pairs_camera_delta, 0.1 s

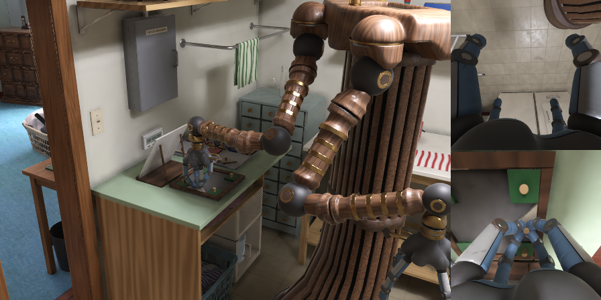R -122 154 1979, -1 92 40, -96 10 -25, 10, tips 0 -13 178, 14 0 179, 0 16 178, -14 0 179. L 534 382 1204, -1 92 40, -23 -39 89, 195, tips 0 110 179, 110 0 179, 0 -110 179, -110 0 179. Base. Camera 959, 1 -92 -39

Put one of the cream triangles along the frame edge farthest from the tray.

R: position x=+0 y=-1 z=+0 grip=+1 thumb thumb_x=+0 thumb_y=-1 thumb_z=+0 index index_x=+1 index_y=+0 index_z=+0 middle middle_x=+0 middle_y=+1 middle_z=+0 ring ring_x=-1 ring_y=+0 ring_z=+0 | L: position x=+0 y=+0 z=+0 | base forward=+0 left=+0 turn_left=+0.0
